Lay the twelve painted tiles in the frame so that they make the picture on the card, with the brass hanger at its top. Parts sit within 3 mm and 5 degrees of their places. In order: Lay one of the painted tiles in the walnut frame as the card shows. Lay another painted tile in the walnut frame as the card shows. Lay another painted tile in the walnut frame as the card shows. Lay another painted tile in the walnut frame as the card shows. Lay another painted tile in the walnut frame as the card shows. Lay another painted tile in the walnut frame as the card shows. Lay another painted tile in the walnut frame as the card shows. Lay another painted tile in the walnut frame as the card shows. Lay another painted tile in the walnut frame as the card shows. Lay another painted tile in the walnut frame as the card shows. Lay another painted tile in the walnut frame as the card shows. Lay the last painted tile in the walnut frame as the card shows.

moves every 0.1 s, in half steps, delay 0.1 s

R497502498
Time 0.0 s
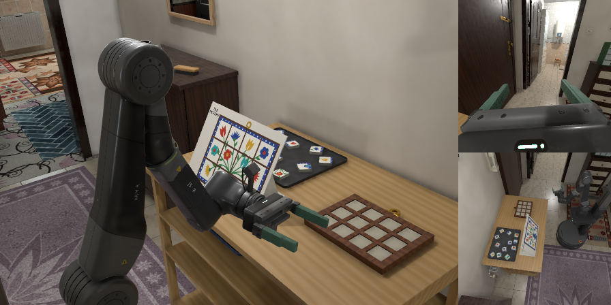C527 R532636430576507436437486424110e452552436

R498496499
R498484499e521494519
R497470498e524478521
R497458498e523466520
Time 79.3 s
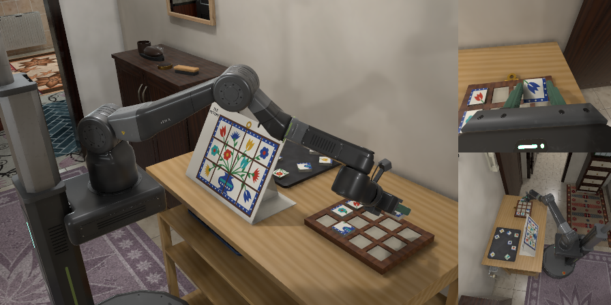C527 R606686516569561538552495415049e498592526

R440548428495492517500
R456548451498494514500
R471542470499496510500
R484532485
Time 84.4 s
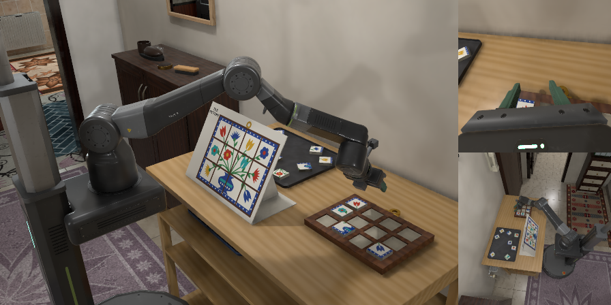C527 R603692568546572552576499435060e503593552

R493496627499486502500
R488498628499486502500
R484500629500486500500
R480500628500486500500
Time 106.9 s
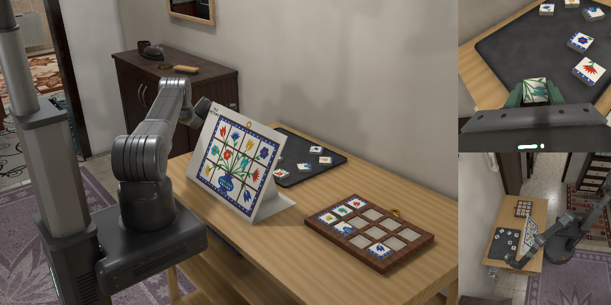C527 R507708686570571494492500400049e444623617

hold
hold
R500502508
hold
R500504506
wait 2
R500496506
R500488506
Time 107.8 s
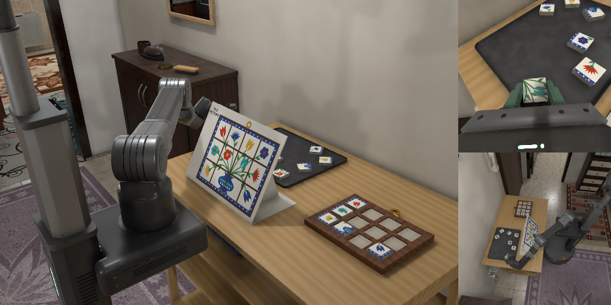C527 R507708687570571494492500400049e444624617

R500474506
R499464504
R502446501500502500500
R505434491504508501500
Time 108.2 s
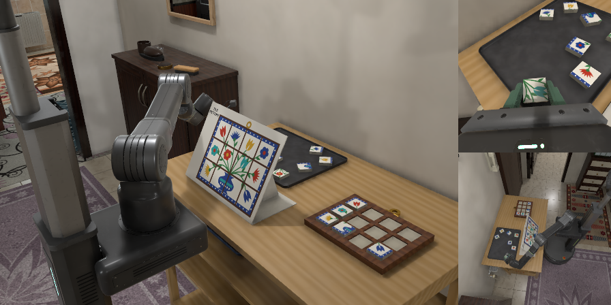C527 R507702686570571494492500400049e444616616

R515420471507518504500
R524416449510528507500
R534420431514540510500
R540430418515548513500
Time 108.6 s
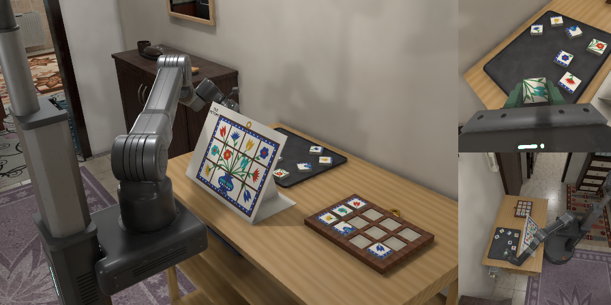C527 R511684678566574489476507403049e448595611

R541444412517552513500
R542454410515554511500
R539464412514554510500
R539470414514554510500
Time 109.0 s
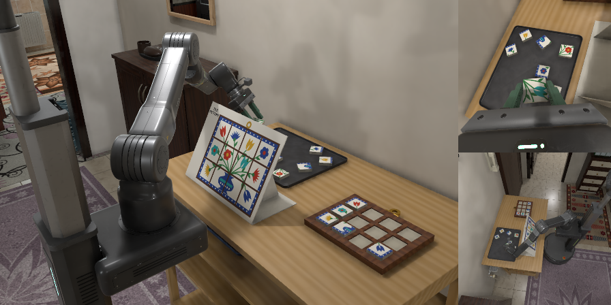C527 R520673661554581477445514417049e454582605

R538476415514554508500
R538480417514556508500
R537482419512556508500
R537484421510554507500
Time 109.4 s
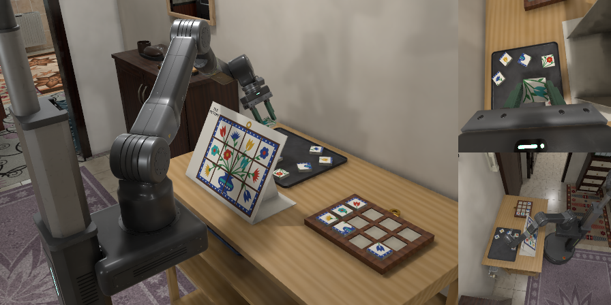C527 R530667640534588468414516452049e466570595

R535488421510554507500
R534490423510556507500
R535490425508556507500
R535494425508554509500
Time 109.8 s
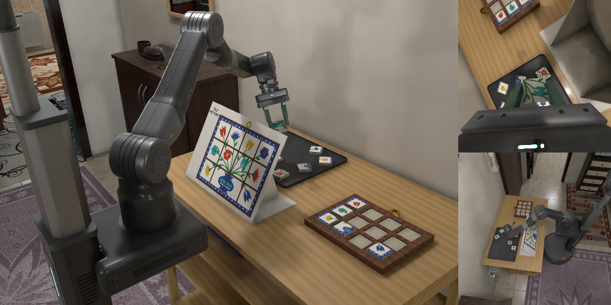C527 R537665625518592465402514487049e473566588

R535496427508554507500
R533496426506556506500
R532498428506556508500
R534498429506554508500
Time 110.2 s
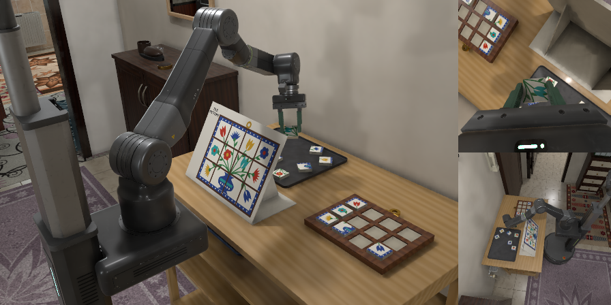C527 R546663607496594467406508534049e486562577

R534500429504554507500
R534502431504556507500
R535504433504556507500
R536504431504554507500
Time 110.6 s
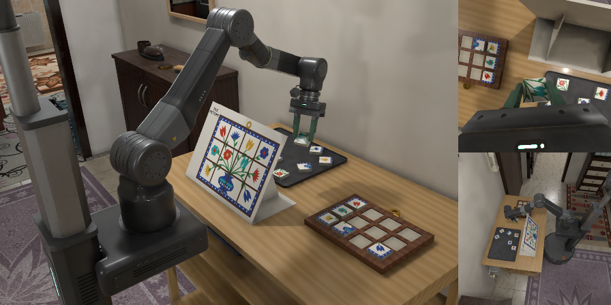C527 R554663591478595477428501569049e496561567

R534506431503554509500
R534508431503554509500
R535510433503554509500
R535510433503554511500
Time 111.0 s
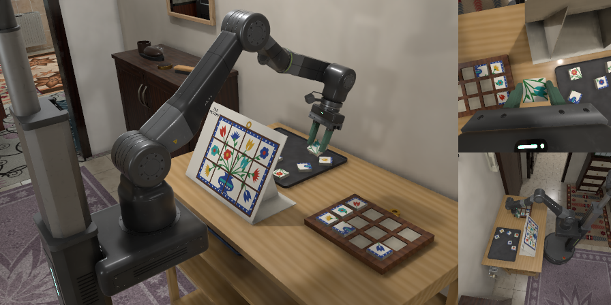C527 R562665576465593491462495592049e506562556

R536512431505554512500
R538516430505554512500
R538518430504554514500
R538520430504554514500
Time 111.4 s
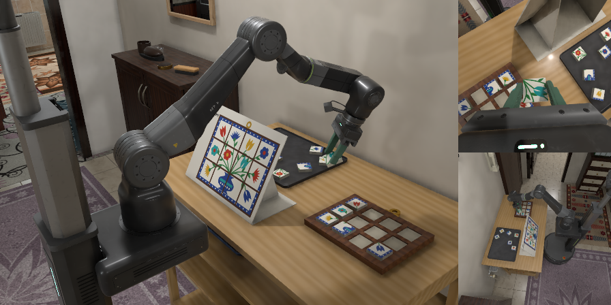C527 R571668561457590510503490600049e515567543

R540524431504554516500
R542526429504554516500
R541534427505552516500
R541540427507552517500
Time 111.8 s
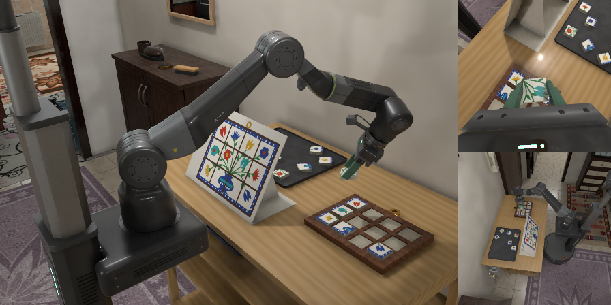C527 R580673546455584530543491590049e525574528

R544552425507552519500
R543562427506550521500
R535572440507542519500
R525576453506532514500
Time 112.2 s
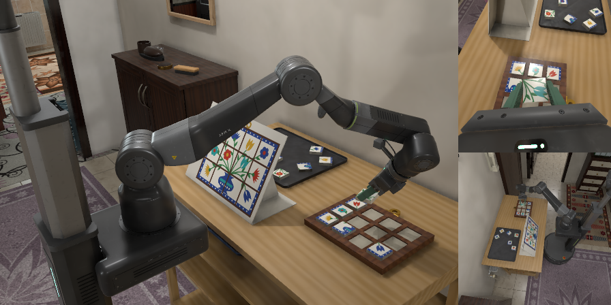C527 R590685530458575551574496567049e534590513

R513568472503520509500
R504554487503510505500
R499534498501504502500
R498520501
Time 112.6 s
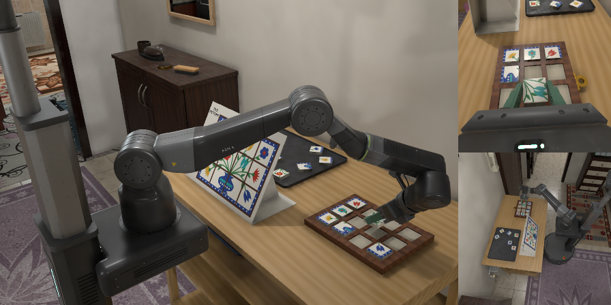C527 R594697525460571558582499557049e537600509

R498508501
hold
hold
hold
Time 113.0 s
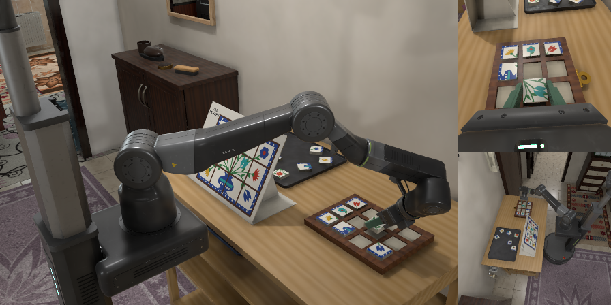C527 R594700525460571558582500557049e538603509

hold
R495508496
R494516492498500501500
R494518494
R494516500
R496514501
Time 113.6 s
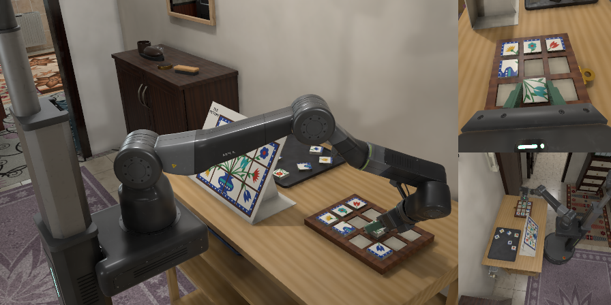C527 R593703523459571557582501557049e538605508

R498510501
hold
R495502503
hold
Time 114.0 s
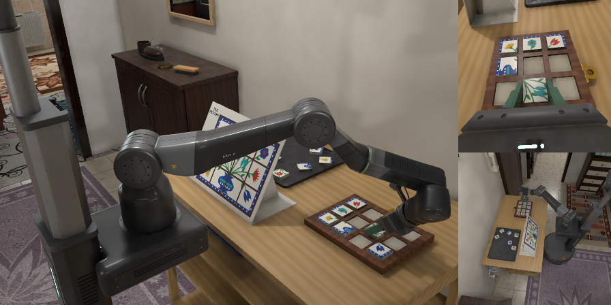C527 R593705523459571557582501557049e539607508

hold
R495502503500500500514
R495502503500500500505
hold
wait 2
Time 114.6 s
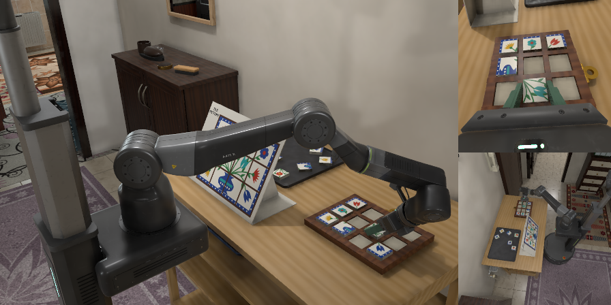C527 R593705523459571557582501557049e539607508

hold
R495496503
R495490503
R495478503
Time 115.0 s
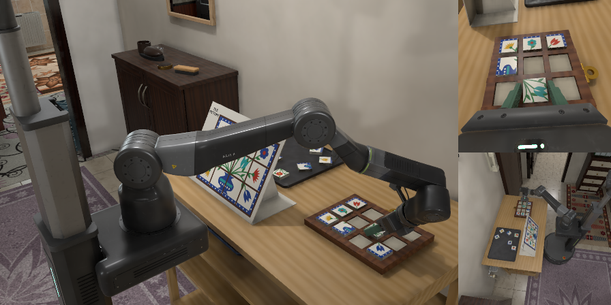C527 R593704523459571557582501557054e539606508

R496468501
R490462514
R477460533502500501500
R463464560501500502506
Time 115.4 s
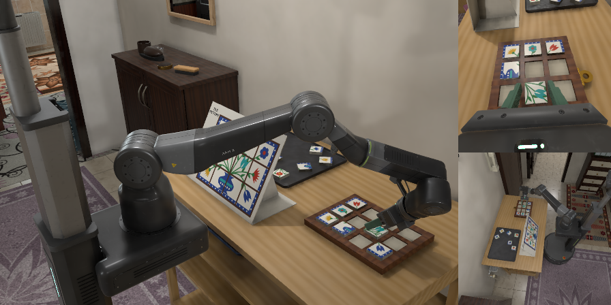C527 R593699524459571557582501557054e538601509

R450472581501500504500
R441480597503500505500
R437484604
R436490608501500502500
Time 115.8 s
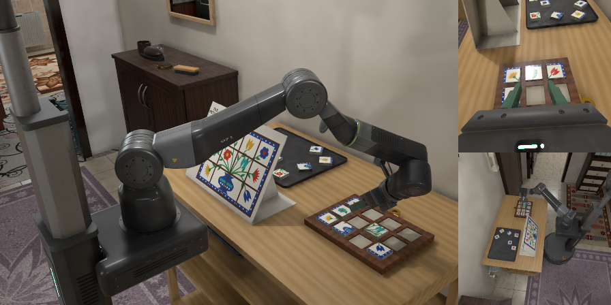C527 R583692540457569558582503557060e533589517

R433492609499498504500
R433496609
R434498607500498500500
R434500607
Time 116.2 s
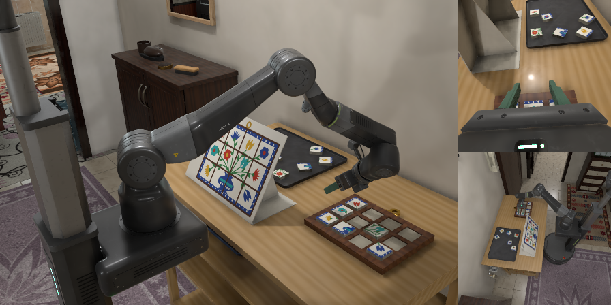C527 R569691563455568558581504558060e528581531

R434502607501498498500
R436506608501496498500
R436508606501496498500
R436512606501498496500
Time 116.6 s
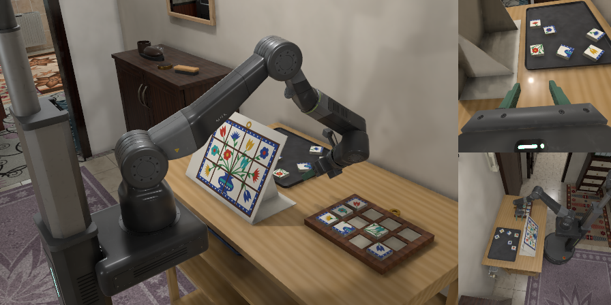C527 R555691586455569557580503559060e521576545

R434514605500498494500
R438520600499496496500
R445524592501496496500
R457528573
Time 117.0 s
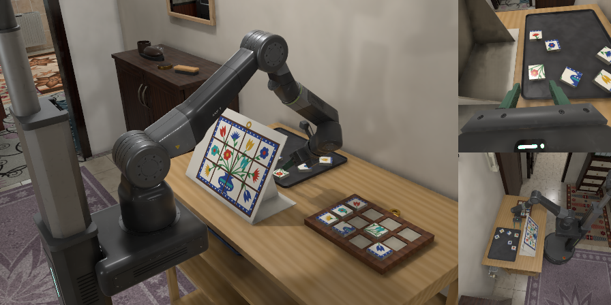C527 R542694608456570556579501561060e513576560

R468528551501500498500
R480526532
R489520515
R494512505
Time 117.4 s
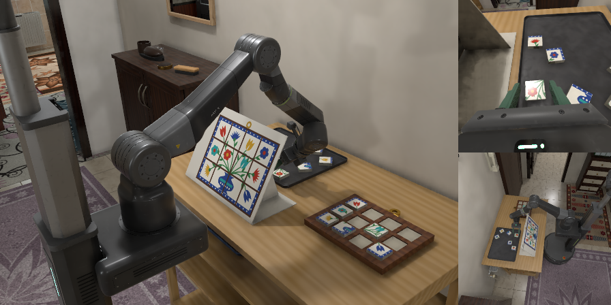C527 R535700620456571555578500562060e510580568

R498506501
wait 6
R498502499
hold
hold
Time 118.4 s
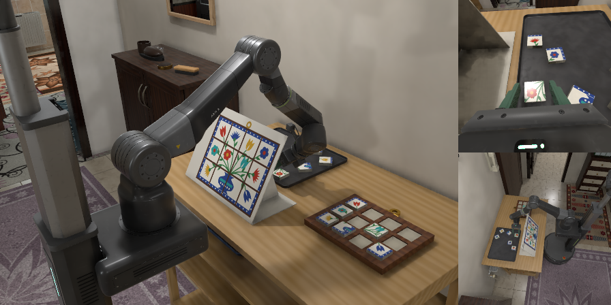C527 R534701620456570556578500562060e510581569

hold
R494518500498500499495
R491532501
R491532501
R496520501
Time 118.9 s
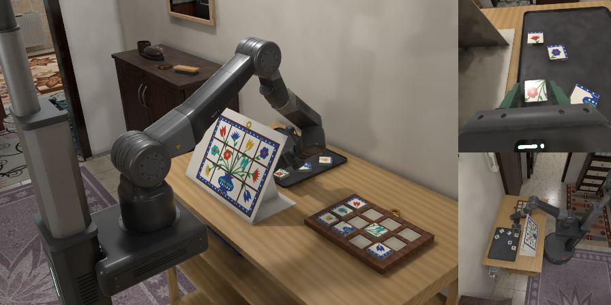C527 R533705620456571555578500562055e511584570

R498512501
R499508502
hold
R498502499
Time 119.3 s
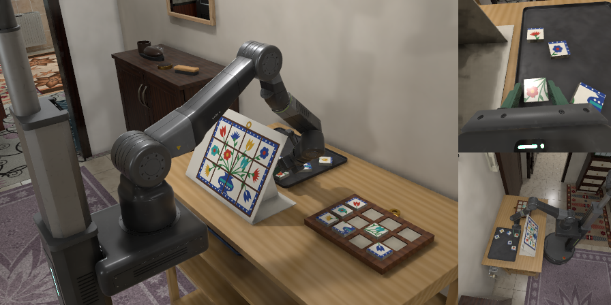C527 R533708621456571555578500562055e511586570

R498502499500500500460
R498502501500500500460
R498502501500500500460
hold
R498500499500500500490
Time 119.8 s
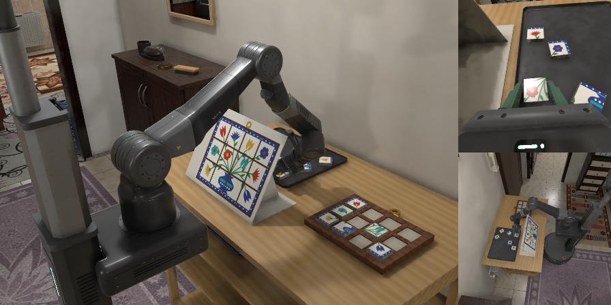C527 R533708620456571555578500562049e512586570

R498500501500500500490
R498500501500500500490
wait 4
R499494502
R499486502
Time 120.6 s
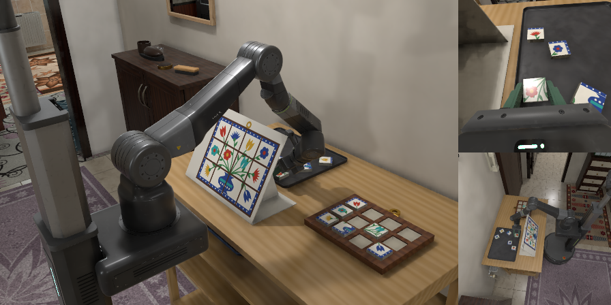C527 R533708620456571555578500562049e512586570

R498476499
R499466502
R510454507503508497500
R524444516506520494500
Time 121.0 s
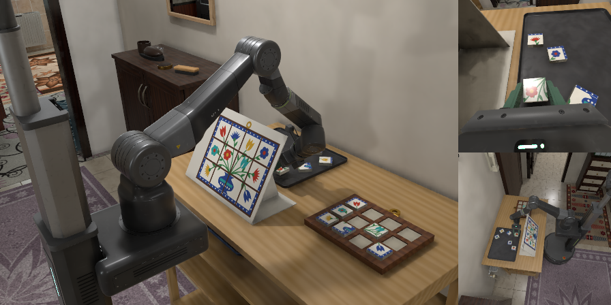C527 R534701621456571556579500562049e510582569

R546448522509534492500
R561456525511544493500
R573466522511550493500
R576472517510552495500
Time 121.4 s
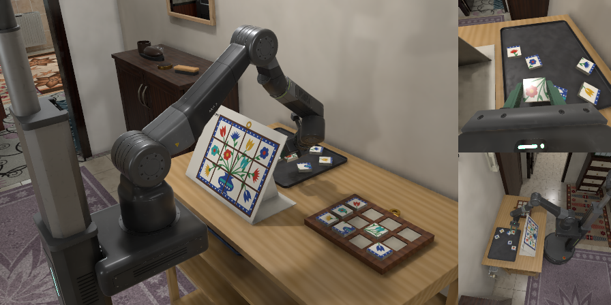C527 R545691626477568569592492538049e508573565

R579478509509554497500
R582482500509556497500
R581484489507556498500
R580486478506556502500
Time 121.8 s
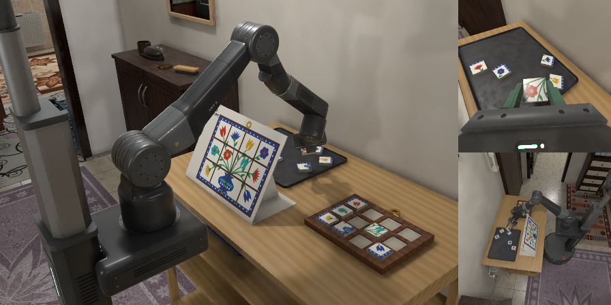C527 R565686626513563576599488493049e508569560

R576490469505556504500
R571492459503556503500
R567494451503556505500
R563494444504556507500
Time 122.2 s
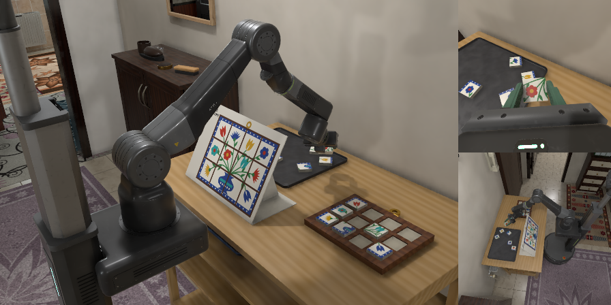C527 R579684620538562569590492458049e509568558

R560496435504554507500
R556498427505554506500
R549500423505556506500
R544504417505556506500
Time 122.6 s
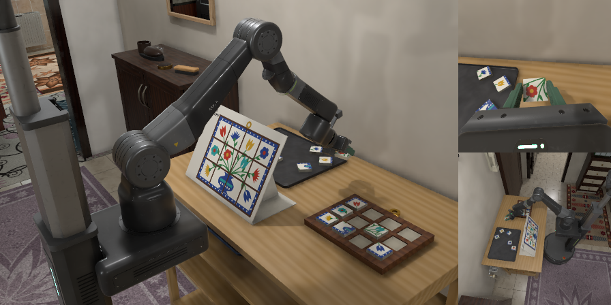C527 R593683605559563551566498425049e509566555

R537506413505556504500e516500476
R531508411507554504500
R525506411506554502500
R522506408506556500500
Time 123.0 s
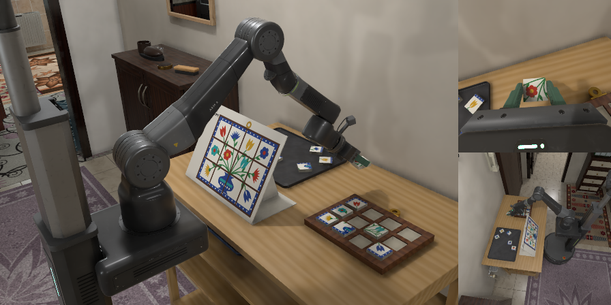C527 R602683587573564526531504405049e510566552

R511510409506556500500
R502512411506556502500
R493512412503556503500
R485514412503556503500
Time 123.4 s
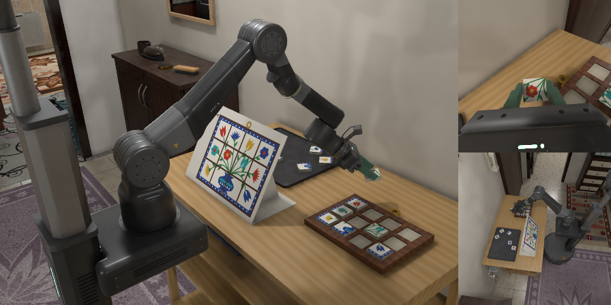C527 R605685565577564494484509402049e513567549

R474518415503554505500
R464520418502554507500
R455522421500556508500
R447526425500554508500
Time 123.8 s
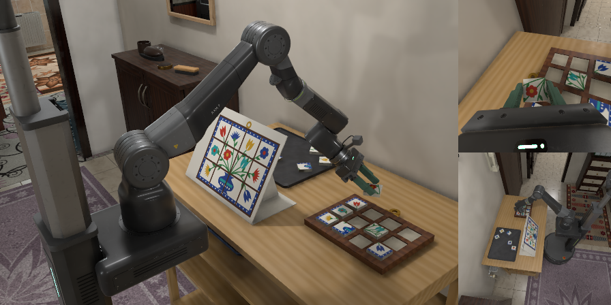C527 R599688546565567465446509417049e515568547

R446530438499550510500
R446532450497544511500
R454536465497532510500
R467536477498522508500
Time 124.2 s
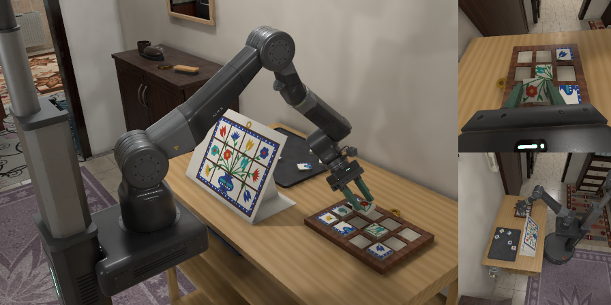C527 R589695535546570446422503438049e518572546

R481528488498514506500
R491520495499506504500
hold
hold
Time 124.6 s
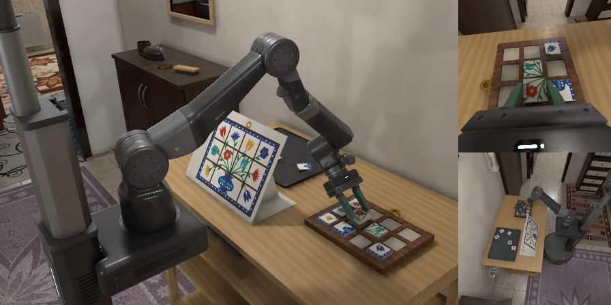C527 R586699533540571442418500443049e520575546

hold
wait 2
R498508506
R499516510499500498500
R498520508
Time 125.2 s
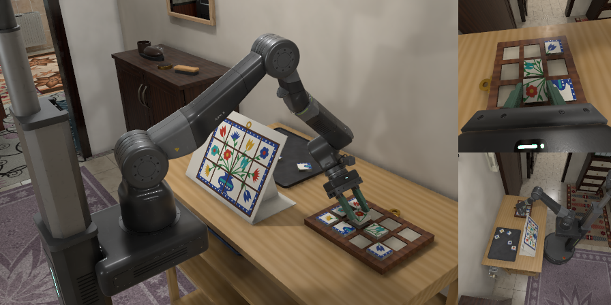C527 R587701534541571442418501443049e520577547

R497518503
R498516501
R498512501
hold
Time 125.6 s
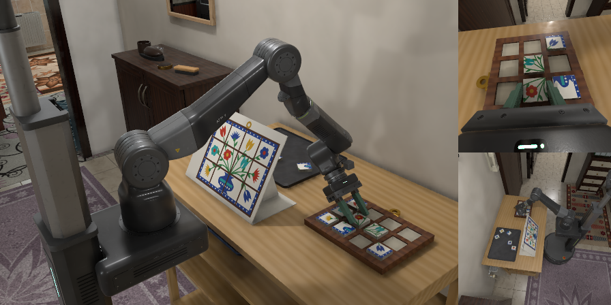C527 R587704534541570442418501443049e521579548

hold
R498502499500500500515
R498502499500500500505
hold
R496502501
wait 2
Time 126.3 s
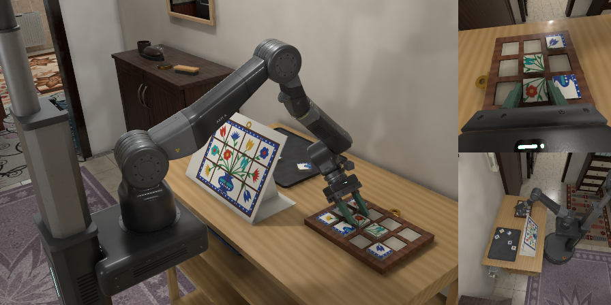C527 R587704534541571442418501443054e522579548

R498500501
R498494501
R498486501
R498474501
R496466505500498500500
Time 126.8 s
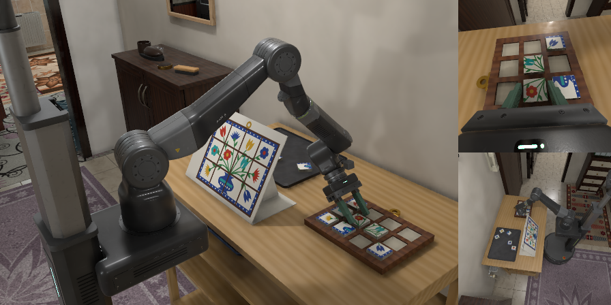C527 R587703534541570442418501443054e521578547

R496462526500494500500
R498462554500488500506
R497470587499480502500
R498476610499476502500
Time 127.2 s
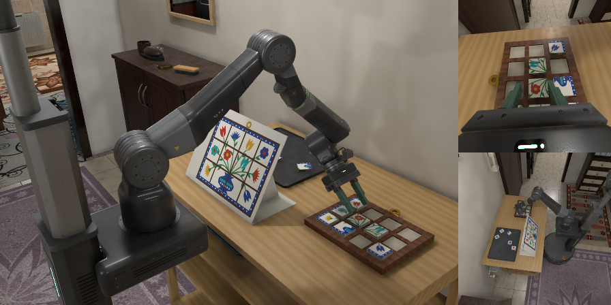C527 R586695540544571444421501439054e517573549

R496484624499474502500
R496490629499472502500
R496496630499470502500
R495498632499472502500
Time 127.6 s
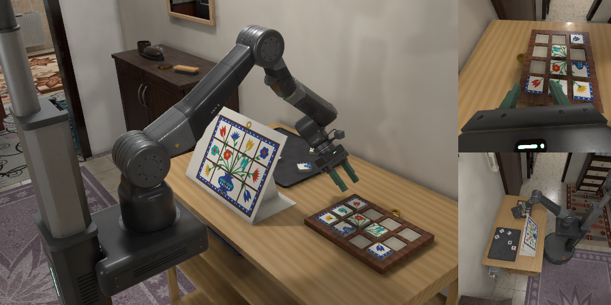C527 R586690568554571454436499423060e509573563

R495500632501472502500
R495504632502472501500
R495508632500474500500
R495510632501476498500
